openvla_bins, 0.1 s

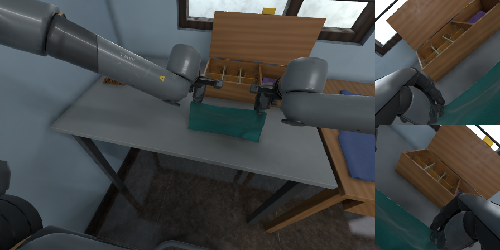R 243 -50 560, 0 66 76, 18 -74 64, 0, tips 17 43 121, 24 56 124, 6 53 123, -14 43 57. L 37 -88 596, 0 65 76, -29 72 -63, 0, tips 17 -45 121, 24 -58 124, 6 -54 123, -14 -43 56. Base. Head 12 49. Camera 508, 0 -66 -75

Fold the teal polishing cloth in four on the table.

129 127 133 128 128 128 0 128 128 128 128 128 128 128 128 128 128 128 128 129 127 133 128 128 128 0 128 128 128 128 128 128 128 128 128 128 128 128 128 128 128 128 128
